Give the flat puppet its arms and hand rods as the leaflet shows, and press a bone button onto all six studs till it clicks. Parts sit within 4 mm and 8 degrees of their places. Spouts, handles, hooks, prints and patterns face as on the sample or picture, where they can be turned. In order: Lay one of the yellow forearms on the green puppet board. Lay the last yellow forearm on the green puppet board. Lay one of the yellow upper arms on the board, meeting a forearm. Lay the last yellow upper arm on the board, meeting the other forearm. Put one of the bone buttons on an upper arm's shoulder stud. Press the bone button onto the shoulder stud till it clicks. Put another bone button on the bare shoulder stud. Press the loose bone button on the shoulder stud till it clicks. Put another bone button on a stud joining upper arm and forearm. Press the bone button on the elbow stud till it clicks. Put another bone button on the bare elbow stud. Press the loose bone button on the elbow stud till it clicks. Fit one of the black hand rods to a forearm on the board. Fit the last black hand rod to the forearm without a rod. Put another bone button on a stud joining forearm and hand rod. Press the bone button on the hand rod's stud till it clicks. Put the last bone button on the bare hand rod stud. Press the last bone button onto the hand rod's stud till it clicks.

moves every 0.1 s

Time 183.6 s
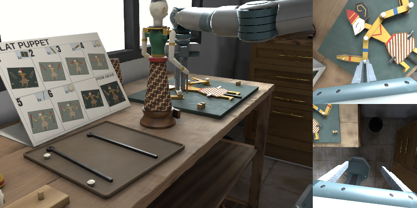C518 R667527615500600500565500576128e719472680 L525583540500600499598500522000e571515469

hold
hold
L502501500
L502504500
L501509500
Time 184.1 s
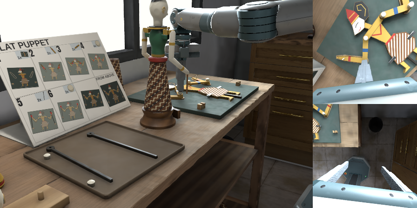C518 R667527615500600500565500576128e719472680 L526584540500600499598500522000e571515468

L501512500
L501516500
L501519500
L501519500
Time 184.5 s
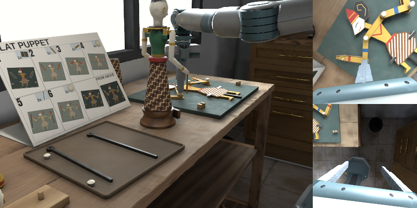C518 R668527615500600500565500576128e719472680 L526585540499600500597501522000e572516469

L501519500500500499500
hold
hold
hold
L501509500
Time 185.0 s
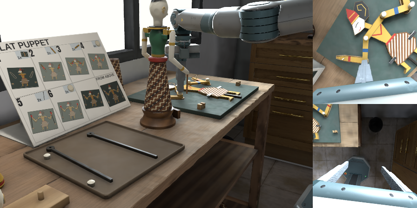C518 R668527615500600500565500576128e719472680 L526585540500600500597500522000e571516469

L501500500
L501497500
L501496500500500500524
hold
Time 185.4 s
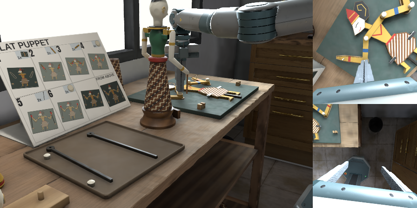C518 R667527615500600500565500576128e719472680 L525584540501600499598499522018e571516469

hold
hold
L502499500
L501504500
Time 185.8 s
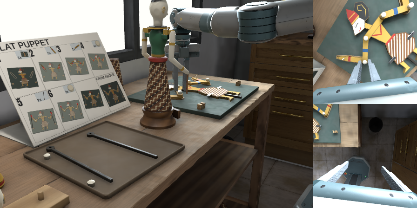C518 R667527615500600500565500576128e719472680 L526584540500600500597500522024e571516469

L501508500
L501508500
hold
hold
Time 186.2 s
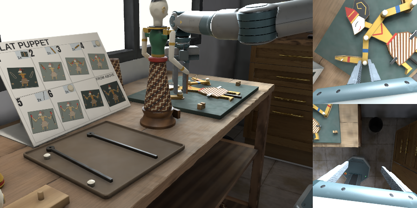C518 R667527615500600500565500576128e719472680 L525587540501600500597500522024e572517469

hold
L502499500500500500476
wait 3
L501498500
L501497500
